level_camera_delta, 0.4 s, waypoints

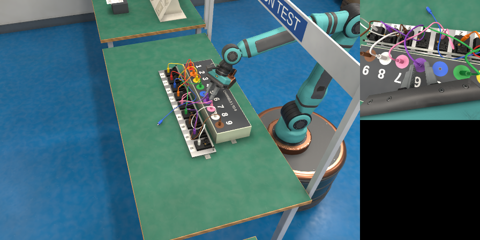R 141 1063 1182, -42 85 -32, -62 -1 78, 24. Base. Camera 1962, 0 72 69, 100 0 0

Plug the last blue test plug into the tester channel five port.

R527427526500493502500 B500500500
